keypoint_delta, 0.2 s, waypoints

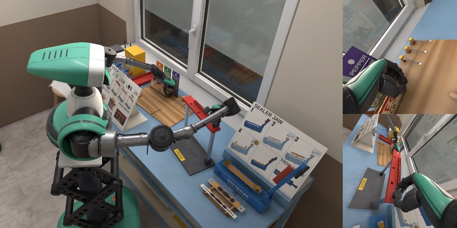R 257 992 1064, 0 100 3, -17 -2 99, 22, tips 15 26 125, 24 63 126, 6 62 125, -10 43 56, -22 42 51. L 43 1261 1623, 0 100 0, -99 0 -16, 23, tips 16 -28 124, 24 -66 125, 7 -64 126, -10 -40 63, -21 -39 56. Base. Camera 1317, 3 66 75, 100 -4 0

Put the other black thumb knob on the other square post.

R500501500498499515503499486t503516496i498489496m500495498r500500500l501500501 L500482500515501503486501498t500490498i500504499m499506498r500500499l500500498 B500500500
